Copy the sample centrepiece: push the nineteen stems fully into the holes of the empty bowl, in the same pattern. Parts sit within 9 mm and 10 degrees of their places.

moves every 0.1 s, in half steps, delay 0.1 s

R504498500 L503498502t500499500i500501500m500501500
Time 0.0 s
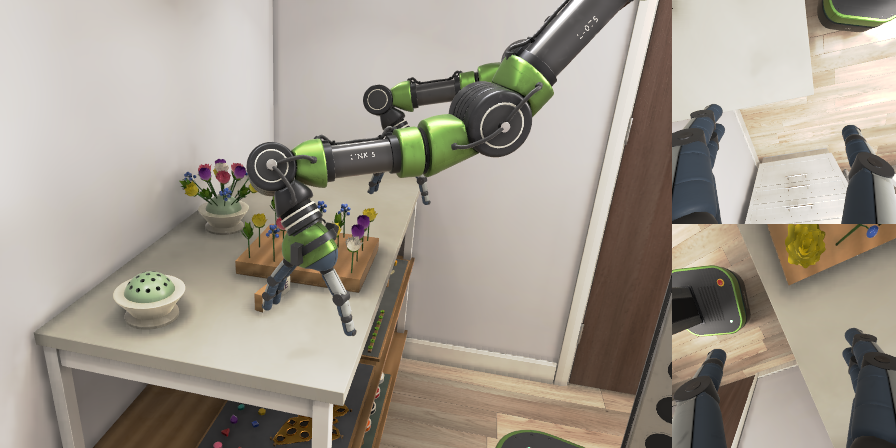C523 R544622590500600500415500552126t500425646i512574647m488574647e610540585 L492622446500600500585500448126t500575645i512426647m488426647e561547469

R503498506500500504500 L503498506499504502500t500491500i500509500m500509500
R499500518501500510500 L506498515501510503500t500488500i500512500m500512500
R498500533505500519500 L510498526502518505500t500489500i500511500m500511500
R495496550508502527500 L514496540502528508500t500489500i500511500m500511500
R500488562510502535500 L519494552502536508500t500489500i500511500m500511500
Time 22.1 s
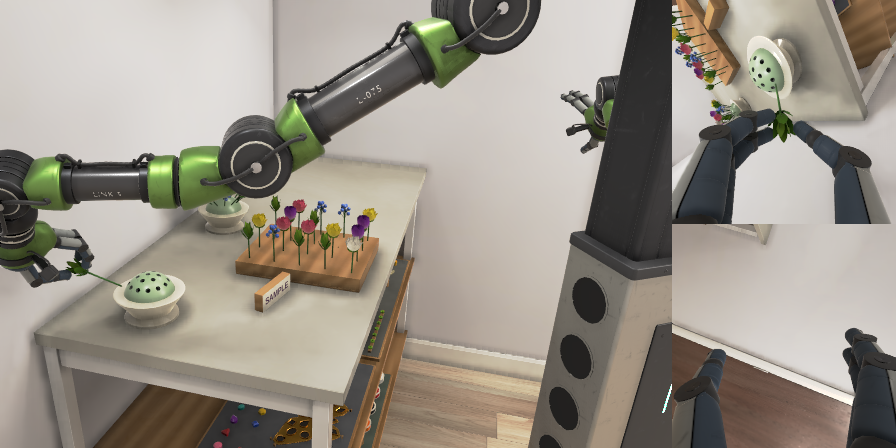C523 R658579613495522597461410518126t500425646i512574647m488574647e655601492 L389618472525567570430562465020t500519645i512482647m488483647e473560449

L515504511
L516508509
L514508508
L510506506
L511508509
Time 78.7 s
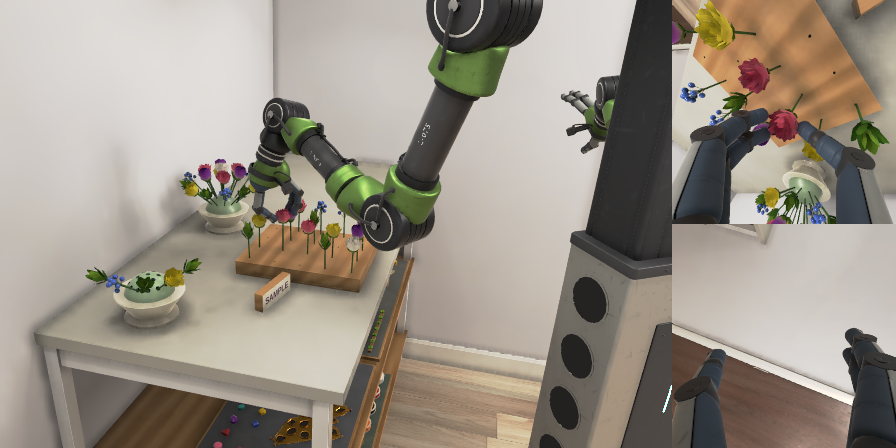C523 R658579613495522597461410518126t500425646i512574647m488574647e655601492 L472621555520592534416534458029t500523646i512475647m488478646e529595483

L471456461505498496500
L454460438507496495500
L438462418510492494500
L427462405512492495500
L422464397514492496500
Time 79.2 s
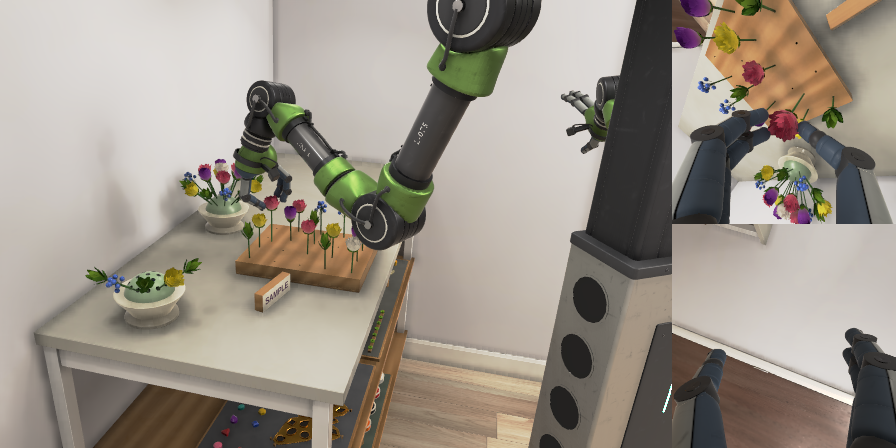C523 R658579613495522597461410518126t500425646i512574647m488574647e655601492 L463611544522589539418539457029t500523646i512475647m488478646e524595480

L420466396514492496500
L421468394515490494500
L420470396513490493500
L420472393513490493500
L419474395513492493500
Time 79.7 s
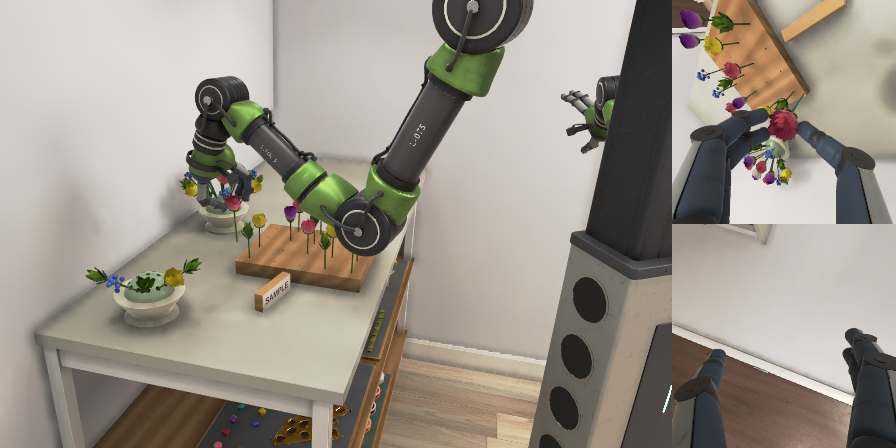C523 R658579613495522597461410518126t500425646i512574647m488574647e655601492 L445604521523584550423547456029t500523646i512475647m488478646e514593472

L420476393515492494500
L420478393514490496500
L420480393514490496500
L419482395515490494500
L421486399515490494500
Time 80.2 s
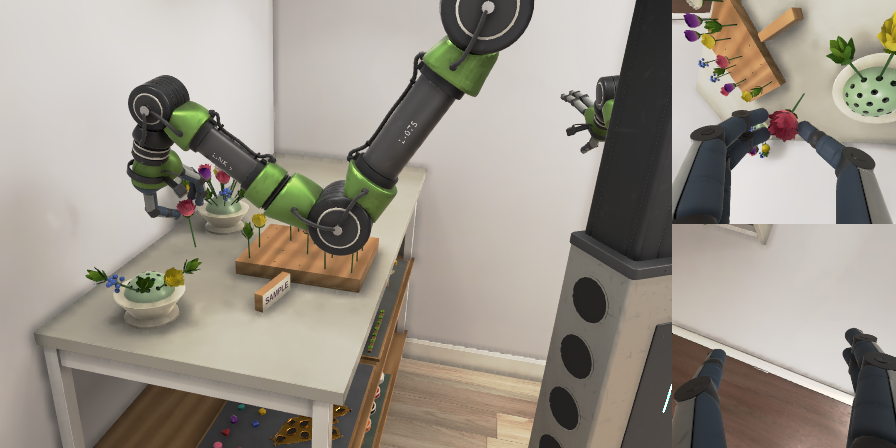C523 R658579613495522597461410518126t500425646i512574647m488574647e655601492 L427600498523577560429555457029t500523646i512475647m488478646e501587463

L425490405512490495500
L435498416511492497500
L441504428511492497500
L455516445508494498500
L468526464506494497500
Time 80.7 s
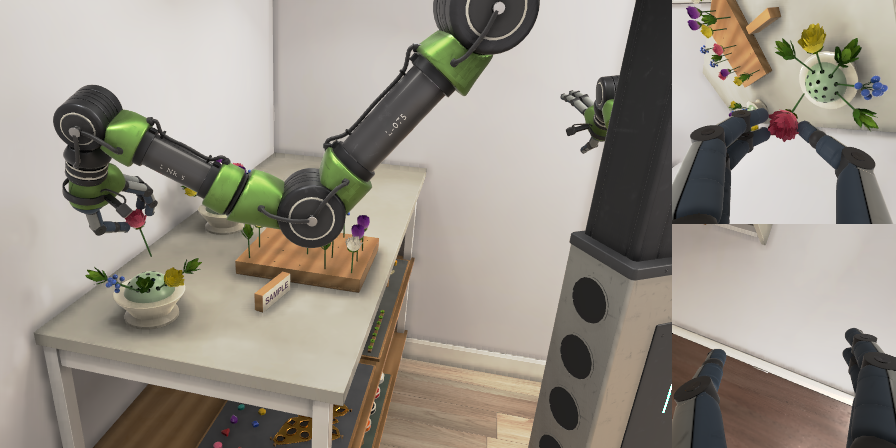C523 R658579613495522597461410518126t500425646i512574647m488574647e655601492 L411599480522569569434562458029t500523646i512475647m488478646e490579454

L482532483
L494532499
L502524505
hold
L503504502
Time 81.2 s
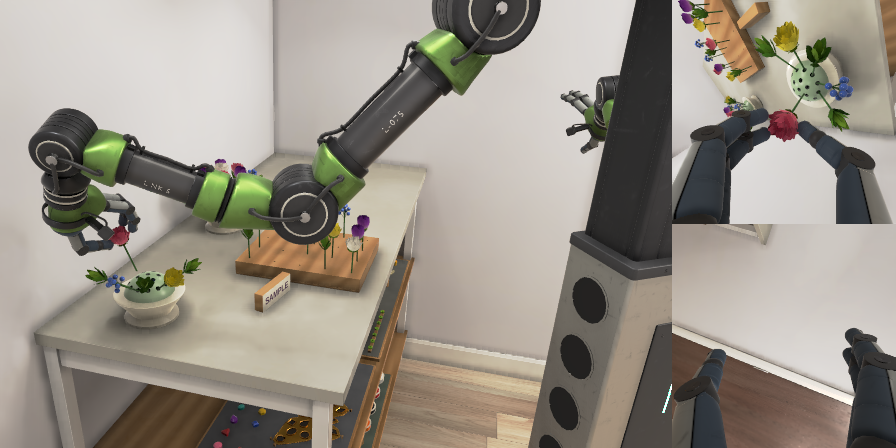C523 R658579613495522597461410518126t500425646i512574647m488574647e655601492 L407605477521567571436564458029t500523646i512475647m488478646e490579453

hold
hold
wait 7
L505498498
hold
hold
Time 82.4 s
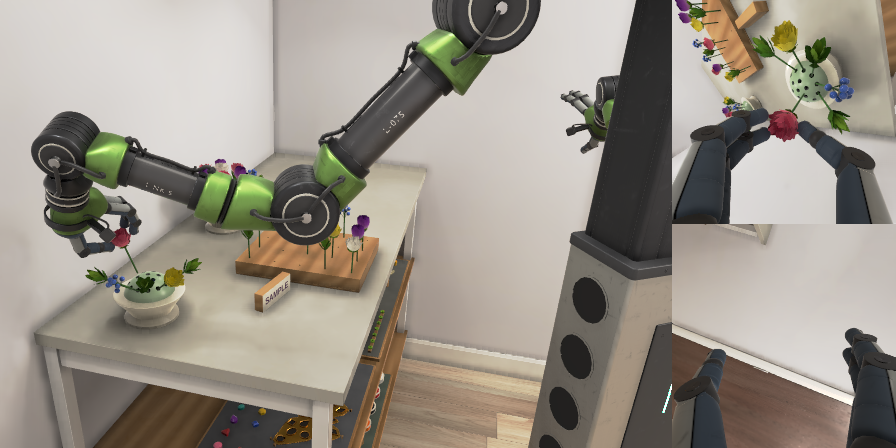C523 R658579613495522597461410518126t500425646i512574647m488574647e655601492 L407606478521568571436564458029t500523646i512475647m488478646e490579453

hold
L506504501
L508512502
L509520505
L508520507
L506518506
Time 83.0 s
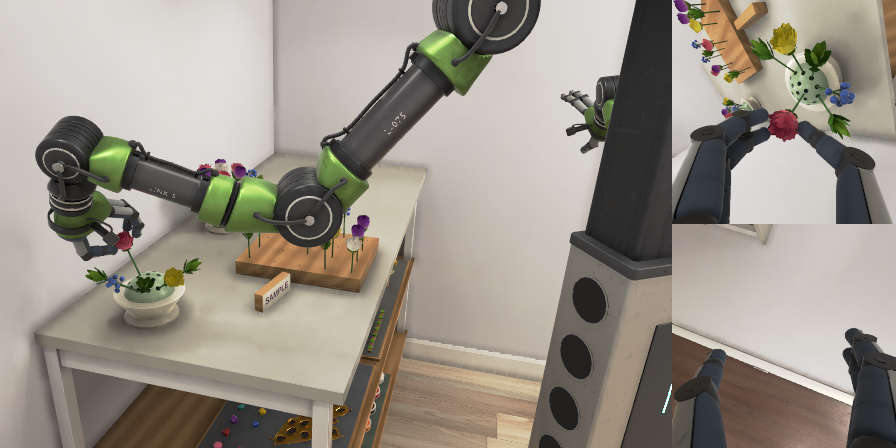C523 R658579613495522597461410518126t500425646i512574647m488574647e655601492 L408608478521568571436564458029t500523646i512475647m488478646e491580453

L506516506
L505516507
L505518507
L507520508
L507522508
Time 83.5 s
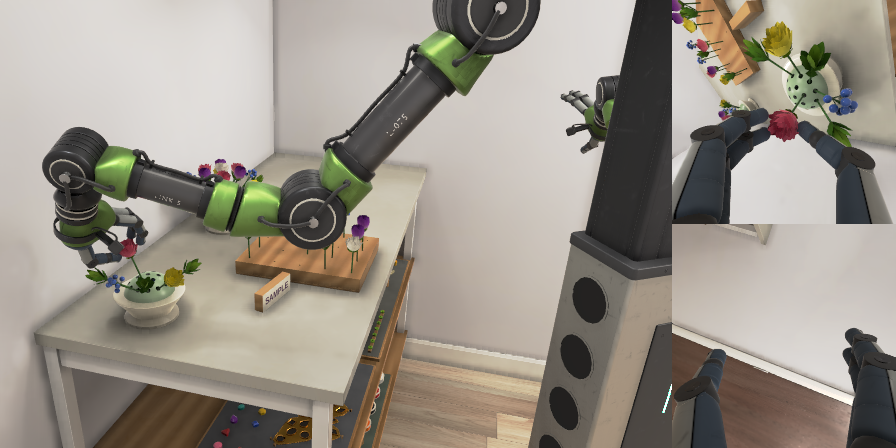C523 R658579613495522597461410518126t500425646i512574647m488574647e655601492 L409613480521568571436564458029t500523646i512475647m488478646e493582454

L505514507
L503506504
hold
hold
hold
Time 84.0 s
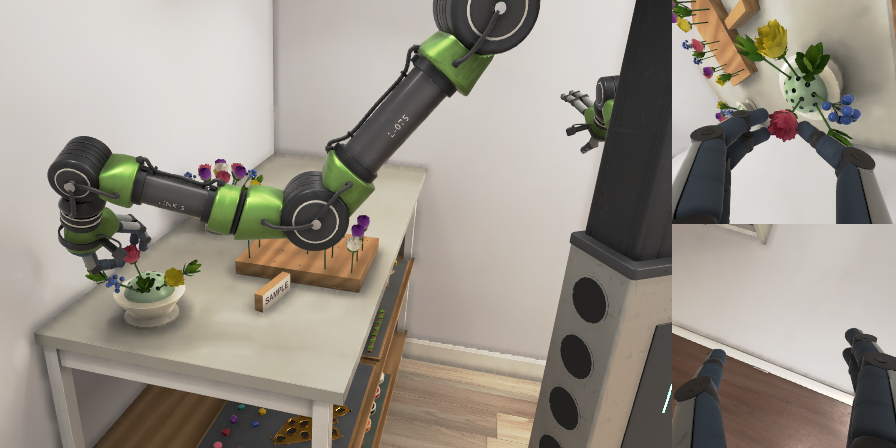C523 R658579613495522597461410518126t500425646i512574647m488574647e655601492 L409616481521568571436564458029t500523645i512475647m488478646e494582455

hold
Lt500497499i500504499m500503499
Lt500499500i500501500m500501500
Lt500502500i500498500m500498500
Lt500503500i500497500m500497500
Lt500504500i500496500m500496500
Lt500508500i500494500m500493500
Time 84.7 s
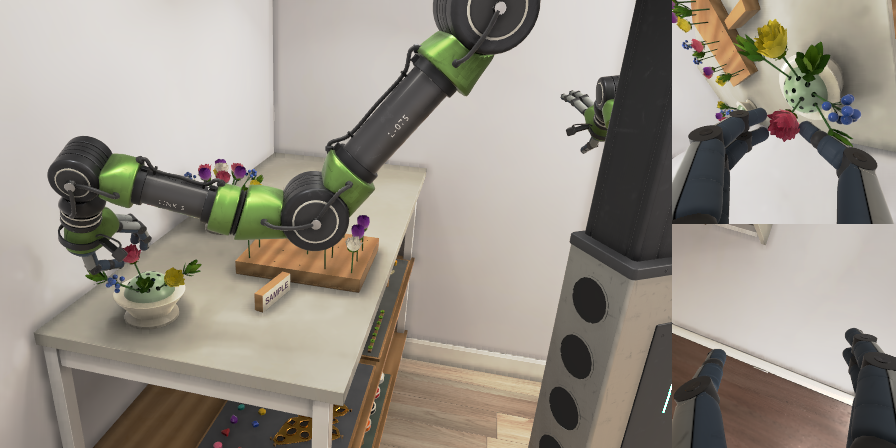C523 R658579613495522597461410518126t500425646i512574647m488574647e655601492 L409616481521568571436564458035t500526646i512472647m488475646e494582455

Lt500506500i500497500
Li500498499
hold
hold
L500492491
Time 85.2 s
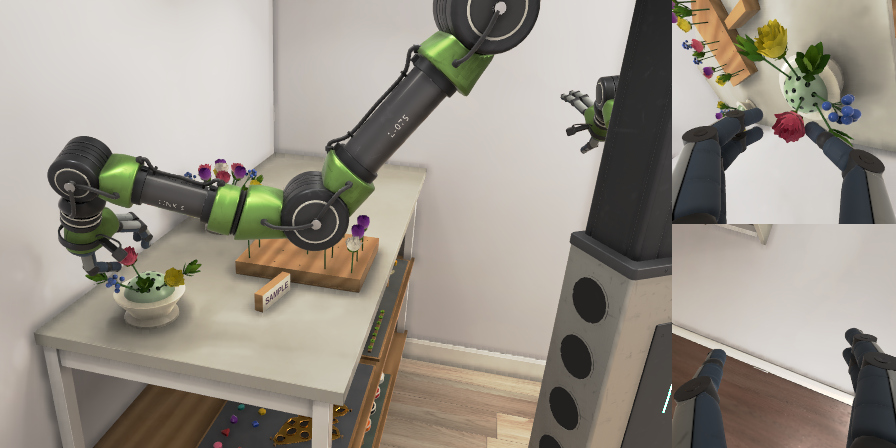C523 R658579613495522597461410518126t500425646i512574647m488574647e655601492 L409616481521568571436564458045t500532646i512469646m488469646e494582455

L497480480
L496466470
L495454468501500503500
L504450480499500506500
L520452502496502511500
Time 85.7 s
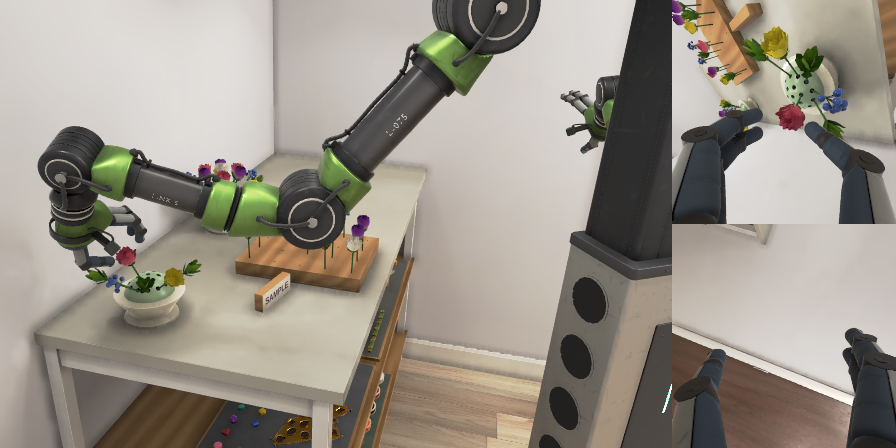C523 R658579613495522597461410518126t500425646i512574647m488574647e655601492 L408609476520568571435563458046t500532646i512469646m488469646e492581453

L538462530495504518500
L555474553493504526500
L569486573491506532500
L579494588489506535500
L587500599489508537500
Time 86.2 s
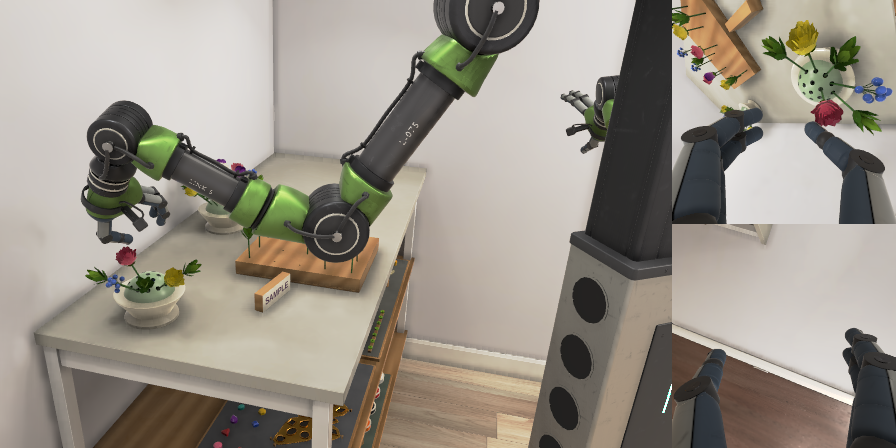C523 R658579613495522597461410518126t500425646i512574647m488574647e655601492 L419604488508575565423546457046t500532646i512469646m488469646e507590459

L589506602488508539500
L590510605489508540500
L589514607489506540500
L588516609489506540500
L587520608489508540500
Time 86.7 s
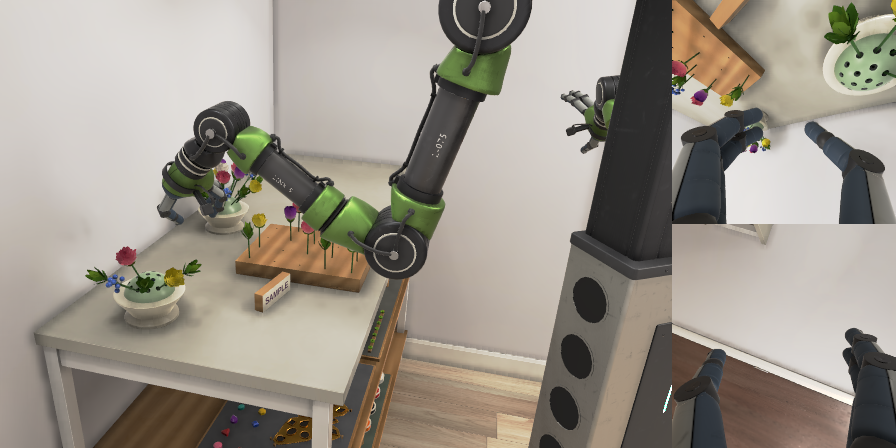C523 R658579613495522597461410518126t500425646i512574647m488574647e655601492 L438607512487581558411516458046t500532646i512469646m488469646e533599464

L584522608489508537500
L582526607489508537500
L579530608490506538500
L575534608490506538500
L568536604490506534500
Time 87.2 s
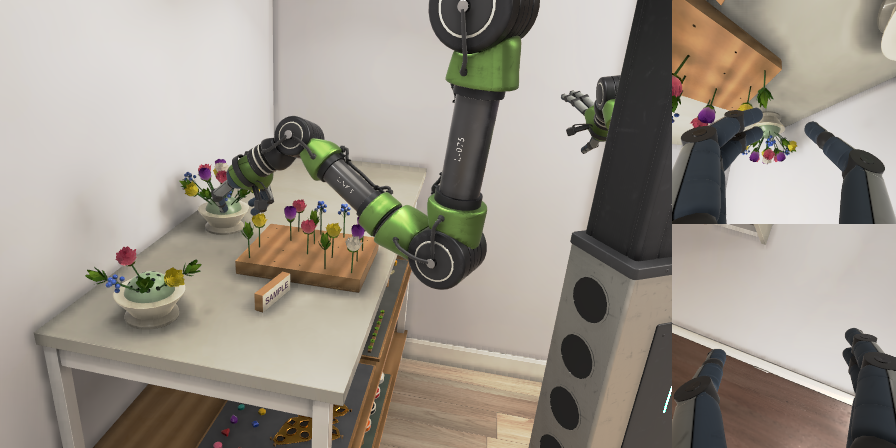C523 R658579613495522597462410518126t500425646i512574647m488574647e655601492 L455613536466579551409486462046t500532646i512469646m488469646e550601459

L556538597492506530500
L539540586494506524500
L518542570495504518500
L501542551496502511500
L489540535499502506500
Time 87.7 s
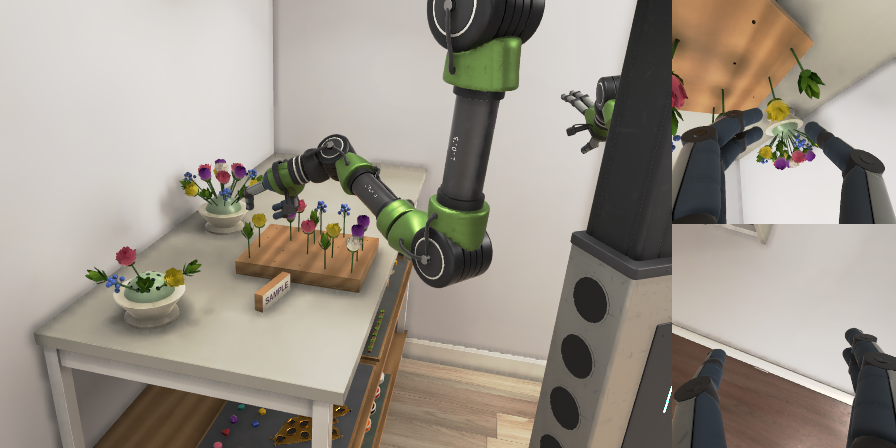C523 R658579613495522597462410518126t500425646i512574647m488574647e655601492 L463622554454575548412468466046t500532646i512469646m488469646e549601461

L484536525
L483530518
L486520513
L493510505
hold
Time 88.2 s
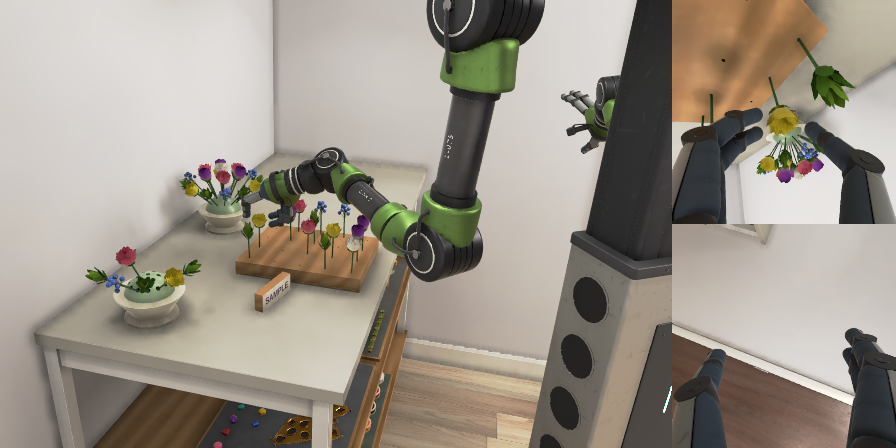C523 R658579613495522597461410518126t500425646i512574647m488574647e655601492 L460628559454574548412467467046t500532646i512469646m488469646e546601465

hold
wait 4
L498500499
hold
hold
hold
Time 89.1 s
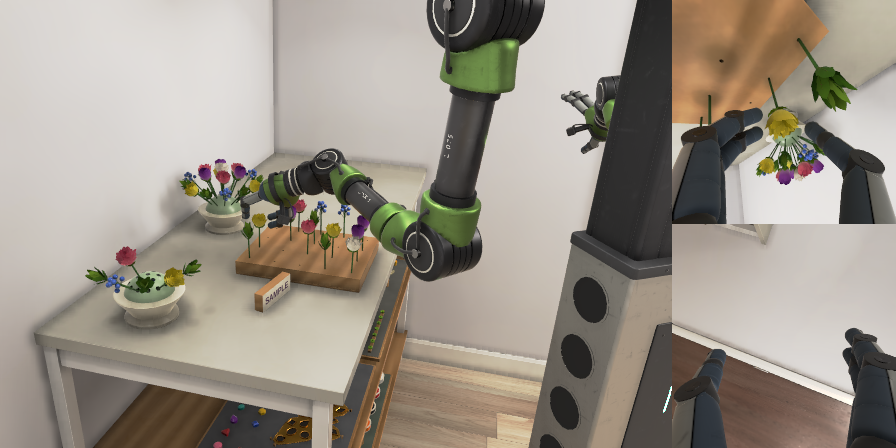C523 R658579613495522597462410518126t500425646i512574647m488574647e655601492 L459628559454574548412467467046t500532646i512469646m488469646e546601465

Lt500495500i500504500m500504500
Lm500505500
Lt500495500i500505500
Lt500495500i500505500m500505500
Lt500495500i500505500m500505500
Lt500495500i500504500m500505500
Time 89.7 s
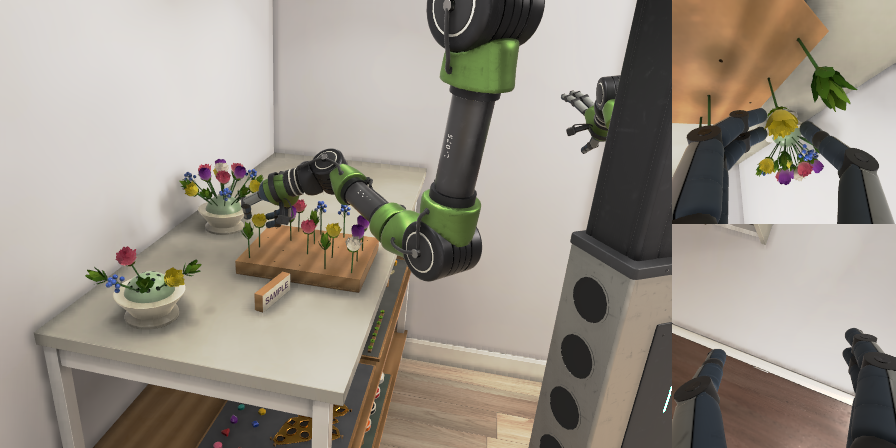C523 R658579613495522597462410518126t500425646i512574647m488574647e655601492 L459628559454574548412467467032t500525646i512475646m488476646e546601465

Lt500495500i500504500m500505500
Lt500499500i500504500m500505500
Li500504500m500499500
Lt500496499i500501500m500502500
Lt500492497i500502499m500504498
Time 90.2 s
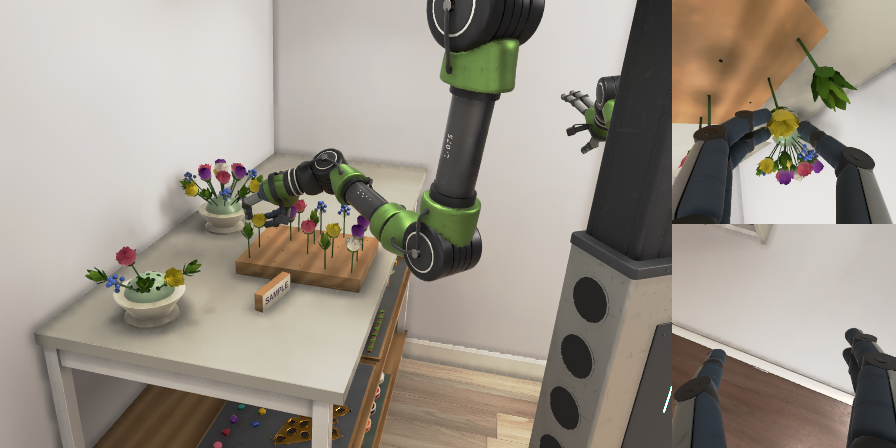C523 R658579613495522597462410518126t500425646i512574647m488574647e655601492 L459628559454574548412467467028t500523646i512478647m488478647e546601465

hold
L501496498t500494498m500504499
L501482498t500496499i500504499m500505499
L501464498
L501448498
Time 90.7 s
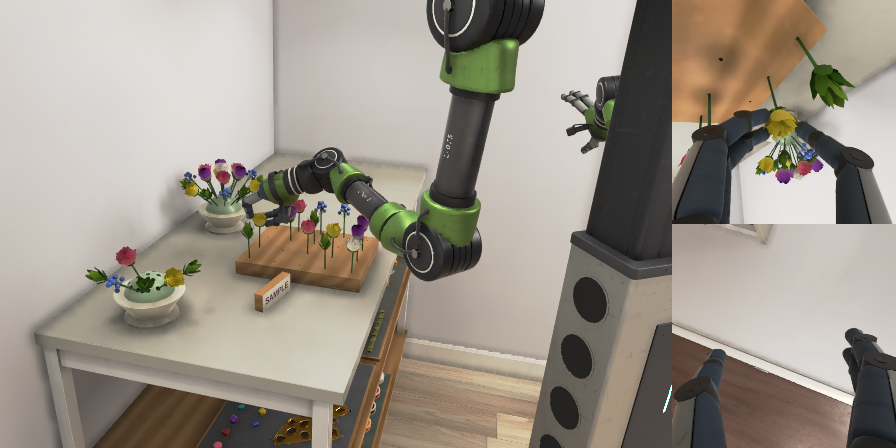C523 R658579613495522597461410518126t500425646i512574647m488574647e655601492 L459626559454574548412467467027t500521645i512477646m488478647e546601465

L497444496t500495499
L490450490502498497500
L478458478501498494500
L461468460501496487500
L443474443501494482500
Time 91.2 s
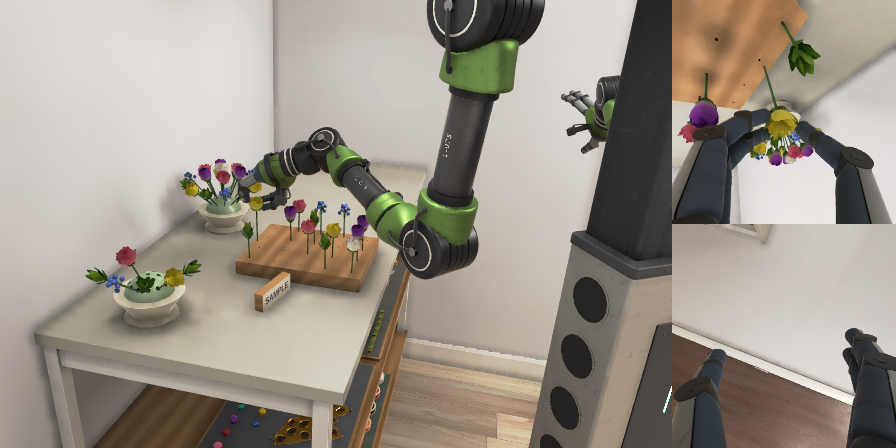C523 R658579613495522597462410518126t500425646i512574647m488574647e655601492 L456616556456576548411470466027t500521645i512477646m488478647e545600467

L424480428504492477500
L411482416504492472500
L405484411505492471500i500505499
L404486410503492470500t500494498m500506498
L404488410502492471500
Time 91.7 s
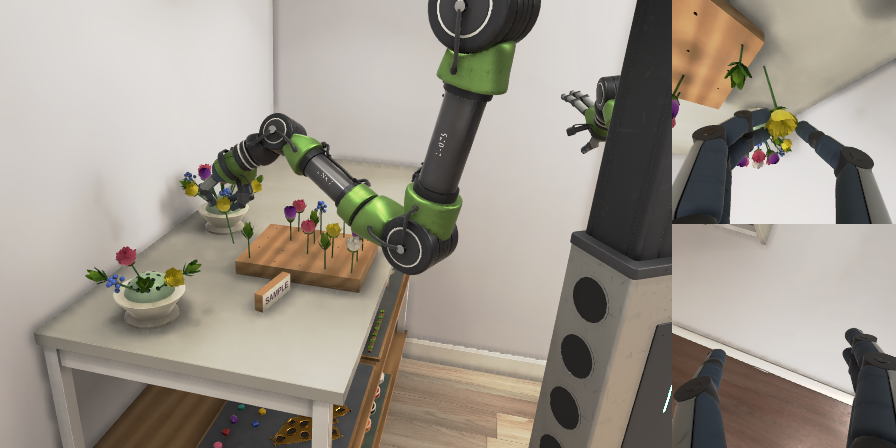C523 R658579613495522597461410518126t500425646i512574647m488574647e655601492 L437613538470582549409490460026t500521645i512478646m488478647e535599470

L402490409502492471500
L403492407502490471500
L403492407503490470500
L403492407503490470500
L403494407503492470500
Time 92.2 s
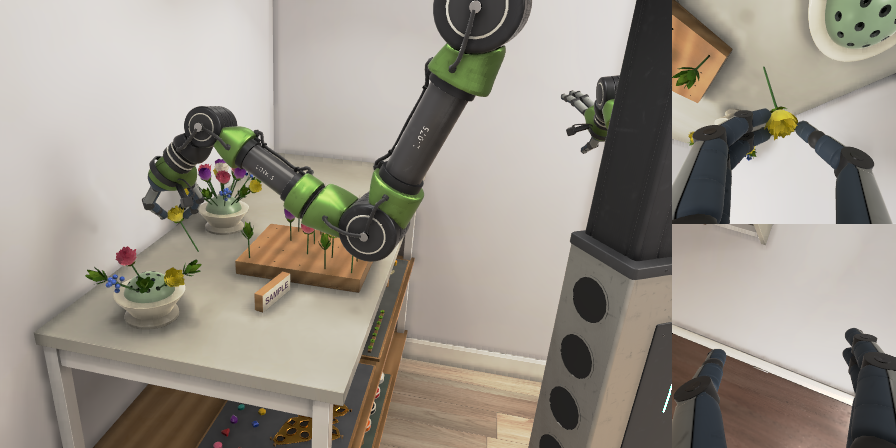C523 R658579613495522597461410518126t500425646i512574647m488574647e655601492 L416611519486586549412512454026t500521645i512478646m488478646e514593472

L405496408502492471500
L405498408502490471500
L408500410502490471500
L412502415503490474500
L423504425504492477500
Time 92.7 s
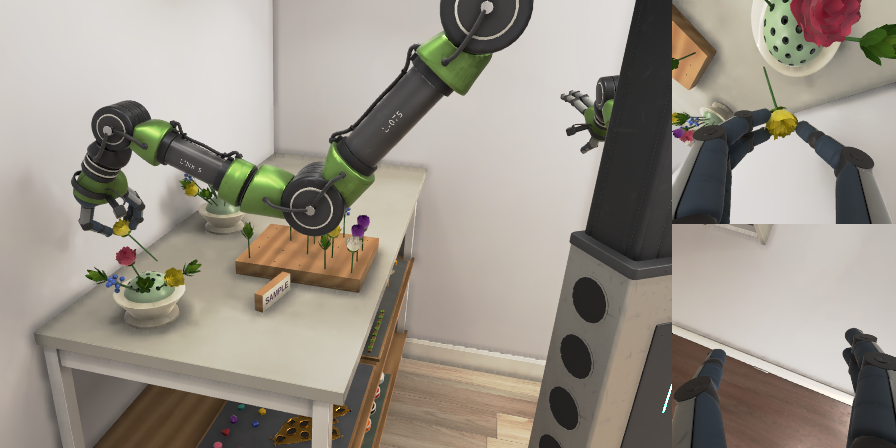C523 R658579613495522597461410518126t500425646i512574647m488574647e655601492 L394612499503586551420533449026t500521645i512478646m488478646e490579467

L435506436502494480500
L447508448501496482500
L458512456501496487500
L472516468500496491500
L486518481
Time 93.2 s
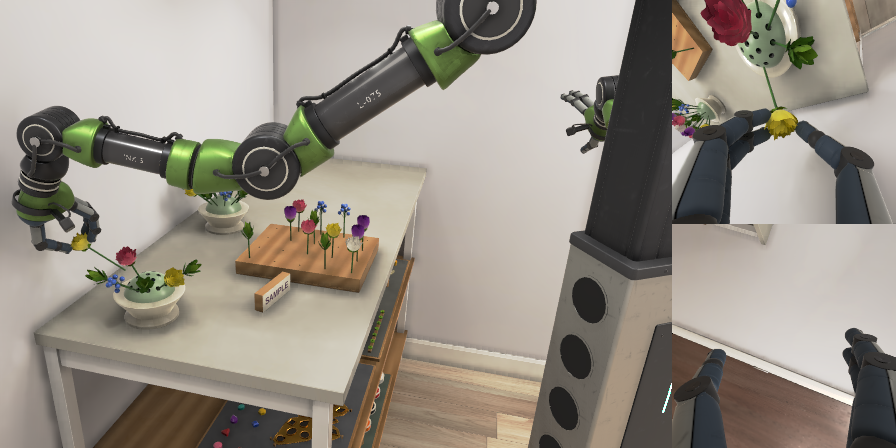C523 R658579613495522597461410518126t500425646i512574647m488574647e655601492 L382614487512584553427544447026t500521645i512478646m488478646e475563463

L496514491
hold
hold
hold
hold
hold
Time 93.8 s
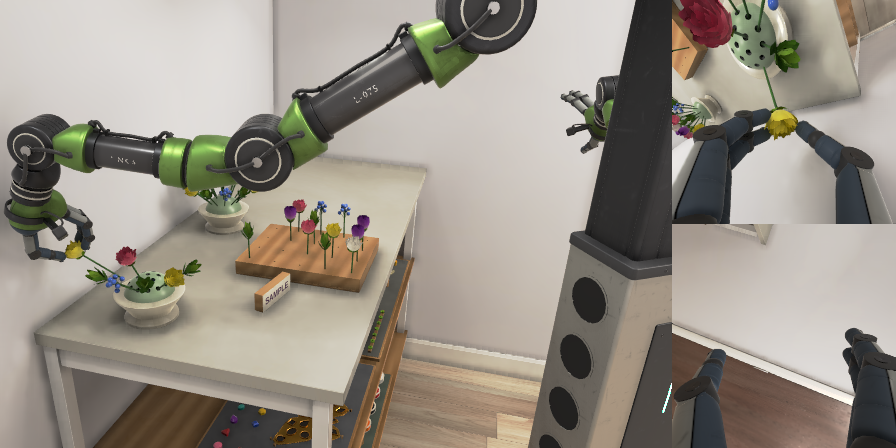C523 R658579613495522597461410518126t500425646i512574647m488574647e655601492 L381617487512584552428544447026t500521645i512478646m488478646e474562462

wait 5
L503496499
hold
hold
L511502497
L518506496
L523512497
L519510499
L517510503
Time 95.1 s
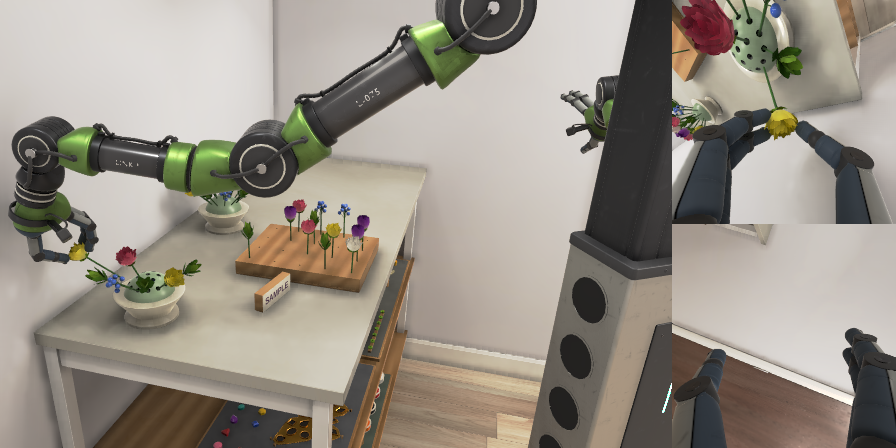C523 R658579613495522597461410518126t500425646i512574647m488574647e655601492 L384618486512584552428544447026t500521645i512478646m488478646e476565462

L514508503
L517510503
L520514502
L523516504
L522514505
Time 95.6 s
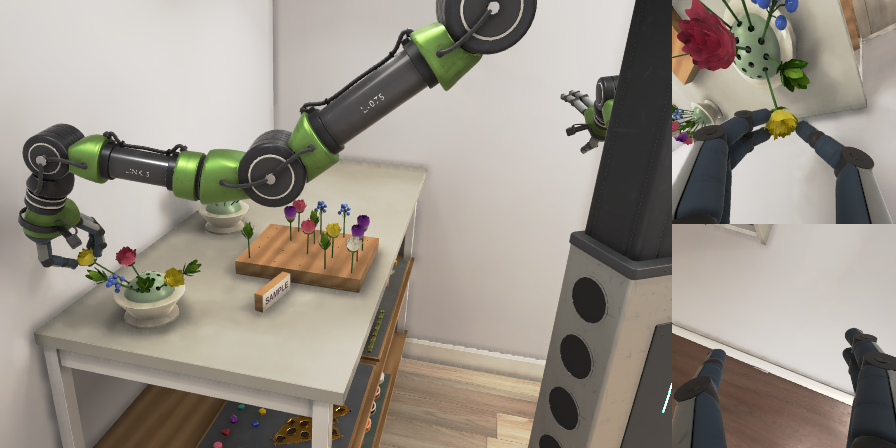C523 R658579613495522597461410518126t500425646i512574647m488574647e655601492 L387621487512584552428544447026t500521645i512478646m488478646e480569462

L517510503i500506498m500505499
L509502500
hold
hold
hold
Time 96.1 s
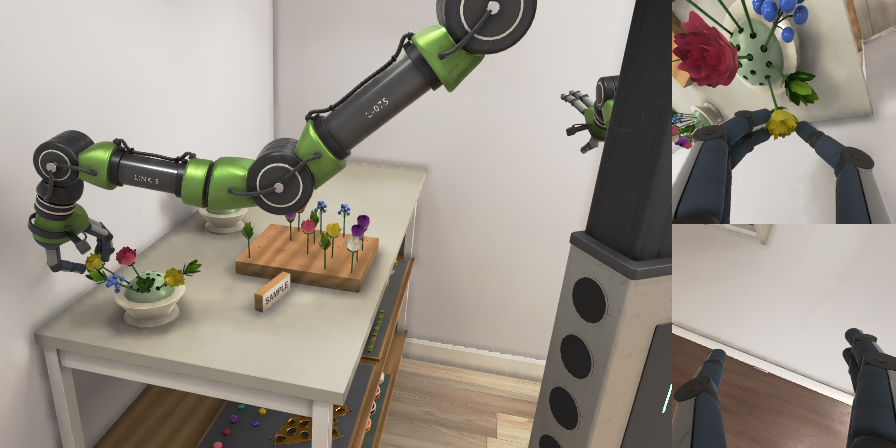C523 R658579613495522597461410518126t500425646i512574647m488574647e655601492 L389623488512584552428544447026t500521645i512478646m488478646e481571463

hold
hold
hold
hold
hold
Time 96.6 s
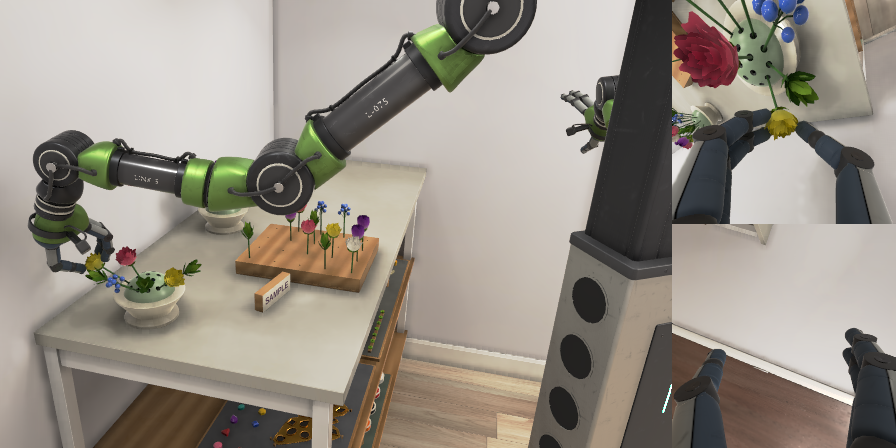C523 R658579613495522597461410518126t500425646i512574647m488574647e655601492 L389623488512584552428544447026t500521645i512478646m488478646e481571463

hold
hold
hold
hold
hold
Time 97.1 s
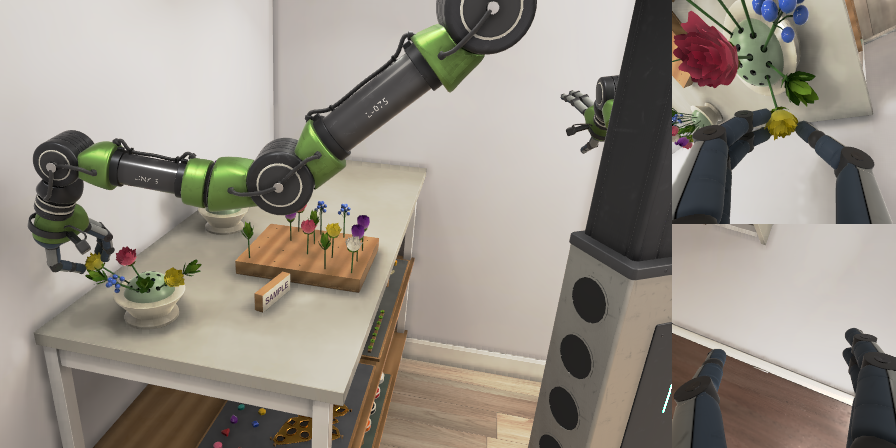C523 R658579613495522597461410518126t500425646i512574647m488574647e655601492 L389623488512584552428544447026t500521645i512478646m488478646e481571463

hold
Lt500497499i500503499m500503499
Lt500499500i500501500m500501500
Lt500501500i500499500m500499500
Lt500503500i500497500m500497500
Lt500504500i500496500m500496500
Lt500508500i500493500m500493500
Lt500508500m500493500
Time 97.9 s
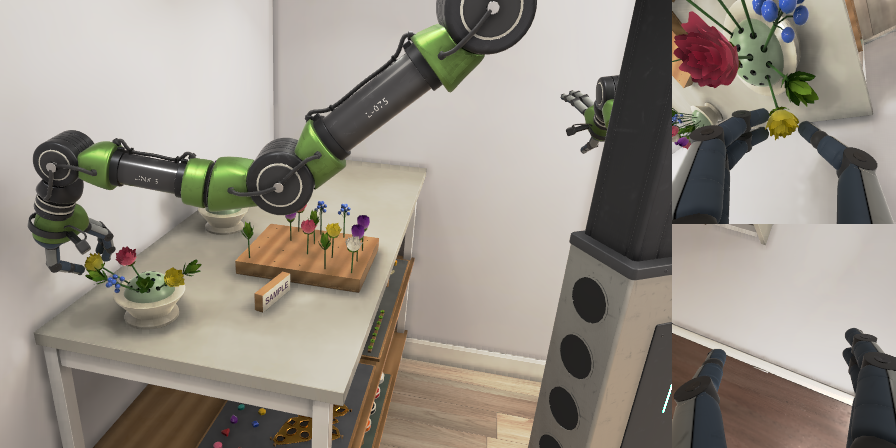C523 R658579613495522597461410518126t500425646i512574647m488574647e655601492 L389623488512584552428544447035t500526646i512474646m488474647e481571463

hold
hold
Li500499500
L503492495
L501478487
L499466481
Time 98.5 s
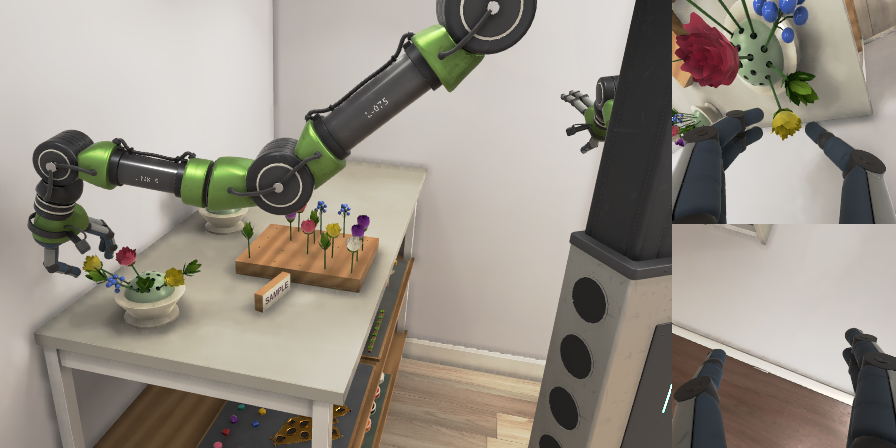C523 R658579613495522597461410518126t500425646i512574647m488574647e655601492 L389622487513584552428544447046t500532646i512470647m488469647e481571462

L499460481
L510462490498498503500
L527468508498498508500
L549476527495496513500
L565480543492494518500
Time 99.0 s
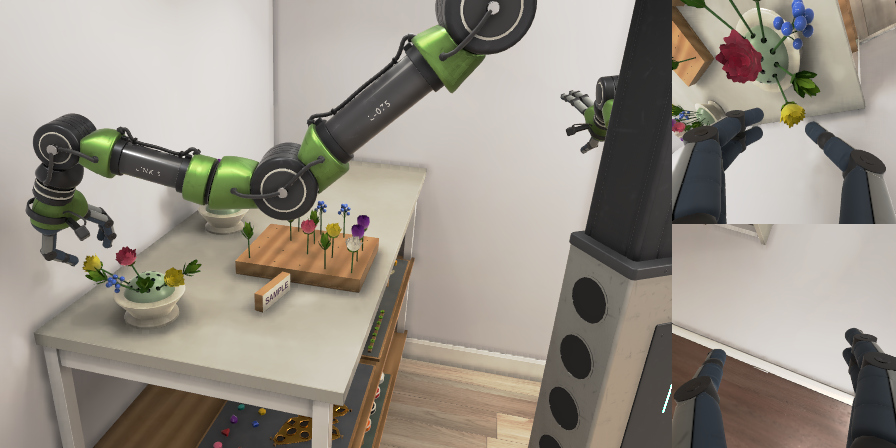C523 R658579613495522597461410518126t500425646i512574647m488574647e655601492 L392615487508585551427540445046t500532646i512470647m488469647e486575463

L581484556490492522500
L594486566490492526500
L603490574489492528500
L609492579490492531500
L610492582490490531500
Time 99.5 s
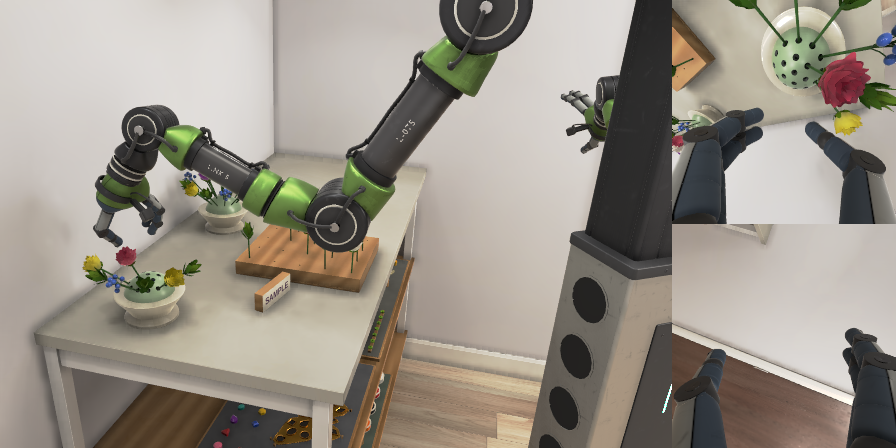C523 R658579613495522597461410518126t500425646i512574647m488574647e655601492 L412613501487589544424520438046t500532646i512470647m488469647e510591469

L612494583490490531500
L609498584487490532500
L609502584487492532500
L608504585487492532500
L608506585490490531500
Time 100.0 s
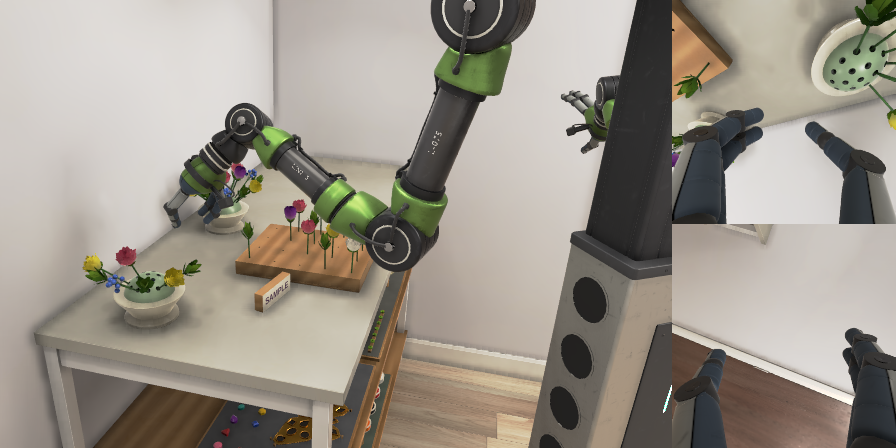C523 R658579613495522597461410518126t500425646i512574647m488574647e655601492 L435612520462587533428495431046t500532646i512470647m488469647e535599469

L605510583490490531500
L598514580488490530500
L587520574489492528500
L573526566491494525500
L556532556494496519500
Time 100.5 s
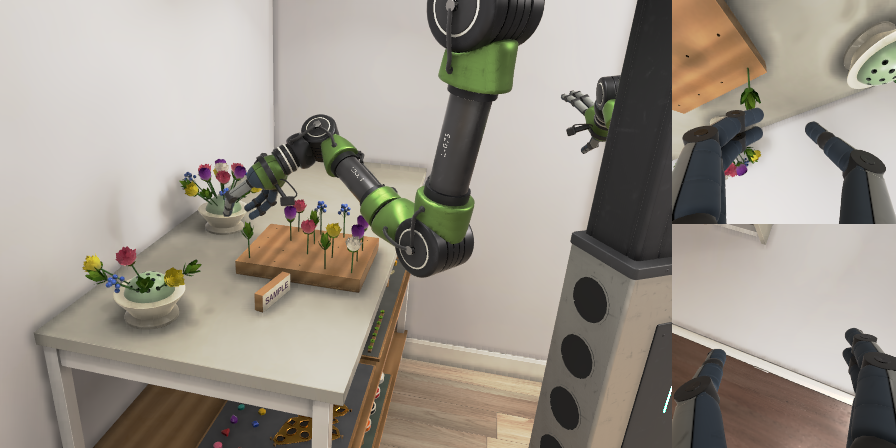C523 R658579613495522597462410518126t500425646i512574647m488574647e655601492 L455616537441578522437473428046t500532646i512470647m488469647e544600468

L536540543495496513500
L514544528
L496546516498498503500
L483540509
L479532504
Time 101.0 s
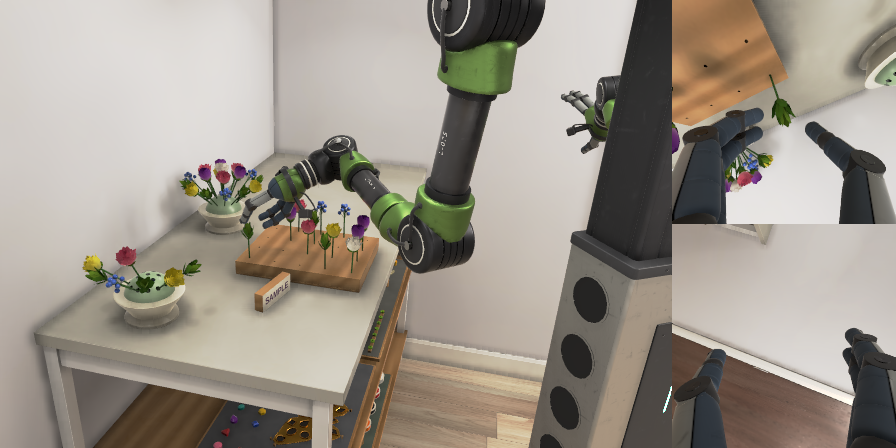C523 R658579613495522597462410518126t500425646i512574647m488574647e655601492 L458625544436574518440467427046t500532646i512470647m488469647e544600470

L482522504
hold
L496504500
hold
hold
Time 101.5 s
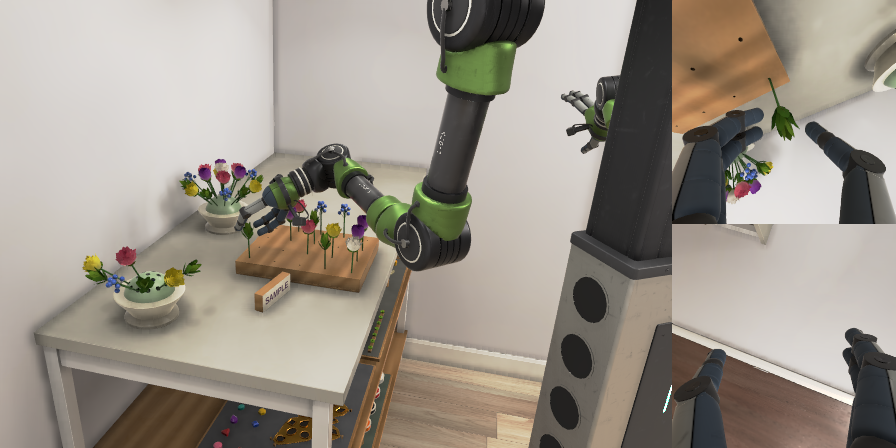C523 R658579613495522597462410518126t500425646i512574647m488574647e655601492 L456628545436575519440467427046t500532646i512470647m488469647e543600471

hold
hold
hold
L499498497
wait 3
Lt500495500i500505500m500505500
hold
Lt500495500i500505500m500505500
Lt500495500i500505500m500505500
Lt500495500i500505500m500505500
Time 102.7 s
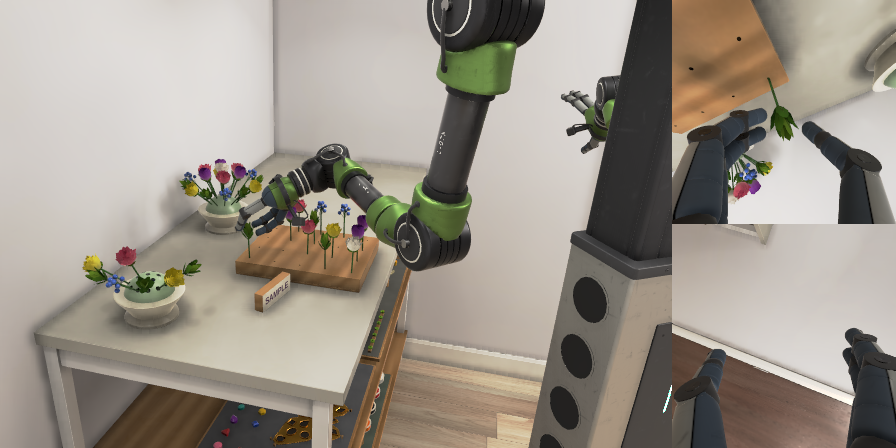C523 R658579613495522597462410518126t500425646i512574647m488574647e655601492 L456628545436575519440467427036t500528646i512474646m488474647e543600471

Lt500495500i500505500m500505500
Lt500495500i500505500m500505500
Lt500495500i500505500m500505500
Lt500500499i500505500m500501500
Lt500501500i500505500
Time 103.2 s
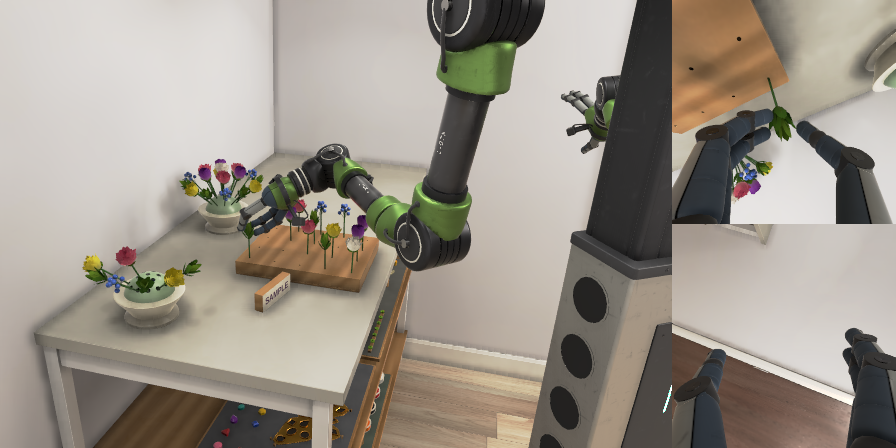C523 R658579613495522597462410518126t500425646i512574647m488574647e655601492 L456628545436574519440467427025t500522646i512481647m488478647e543600471

Lt500496499i500501500m500503499
Lt500491498i500502499m500506498
L501492498t500492498i500501499m500504499
L501476498i500503499
L501458498t500496499m500505499
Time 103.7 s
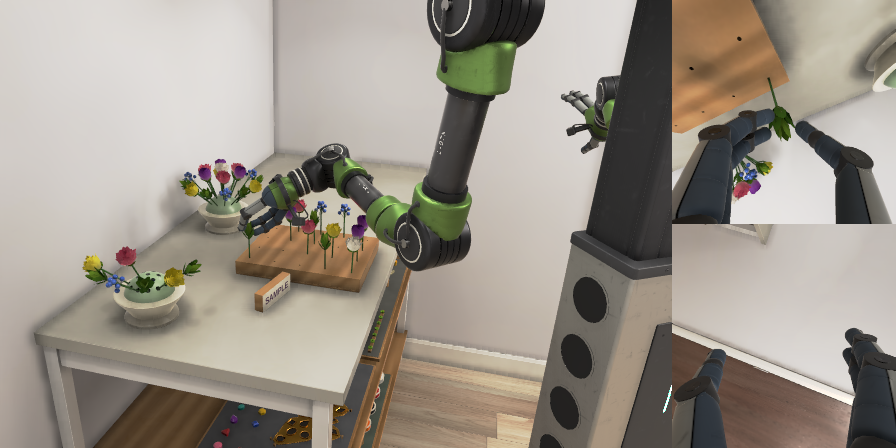C523 R658579613495522597462410518126t500425646i512574647m488574647e655601492 L456628545436575519440467427024t500521645i512481647m488479647e543600471

L499444497
L494442494
L483450489498500495500
L466460479497500489500i500504498
L442468465495500484500
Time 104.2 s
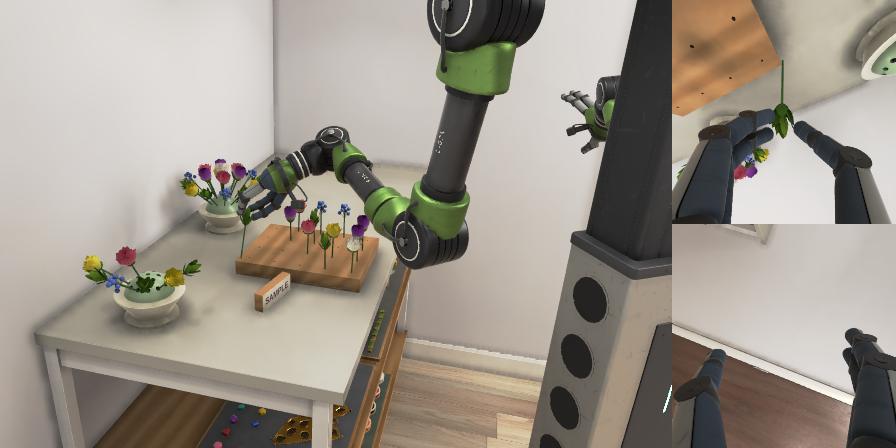C523 R658579613495522597462410518126t500425646i512574647m488574647e655601492 L454617544437576518439468427020t500519645i512482647m488482646e541599474

L419470453494500478500i500504499
L401474443492500473500
L391476437491500470500i500503500
L388480433491500470500i500503499
L387482432491500470500
